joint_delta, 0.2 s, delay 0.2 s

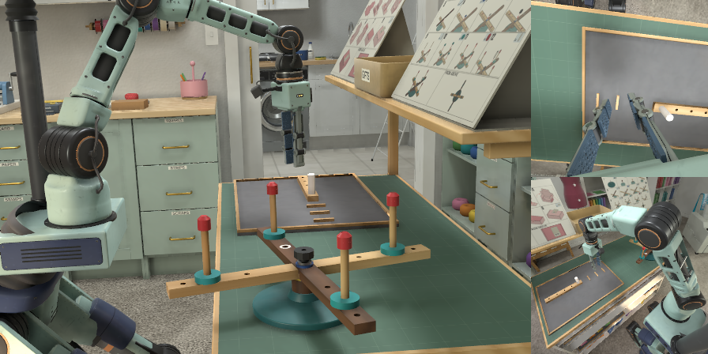R joints -51 29 -41 90 20 67 -15, 514 184 904, 3 1 -100, -35 94 0, 36. Torso joints 200. Base. Camera 336 -1324 1204, 7 97 -22, 100 -8 -4

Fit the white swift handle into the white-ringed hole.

R522631552327543550491500 B500500500
